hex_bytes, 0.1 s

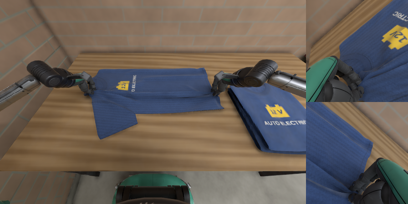R 303 408 368, 0 100 -1, 0 1 100, 0, tips 15 36 125, 22 49 125, 6 48 125, -12 47 122, -27 49 110. L -301 407 365, 1 100 0, 0 0 -100, 0, tips 18 -44 121, 20 -59 126, 5 -57 126, -13 -51 122, -28 -52 109. Base. Head 0 42. Camera 446, 0 80 60, 100 0 0

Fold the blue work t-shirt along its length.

80284878F800800800FFF8008008008008008008008008008008008008008008008027B9791800800800FFF800800800800800800800800800800800800800800800800800800800800
